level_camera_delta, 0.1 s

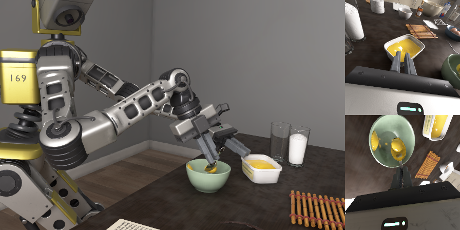R 111 267 812, 50 87 -1, 81 -46 36, 6. L 236 313 1007, 70 36 -61, -66 0 -75, 12. Camera 372, 1 20 98, 100 -4 0

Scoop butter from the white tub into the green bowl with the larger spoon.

R499508503503511514494 L499504500501500501501
